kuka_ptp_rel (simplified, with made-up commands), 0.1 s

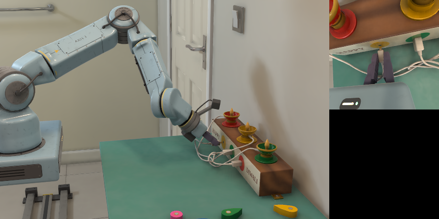R joints -28 65 -58 117 120 68 47, 640 -95 43, 74 0 -67, 0 -100 0, 12. Torso joints 524. Camera 277 -1261 533, 17 94 -31, 98 -18 -1

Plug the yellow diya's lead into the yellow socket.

PTP_REL {A1 0.01, A2 0.15, A3 0.08, A4 -0.39, A5 0.11, A6 -0.30, A7 0.32}
GRIP(0.0)
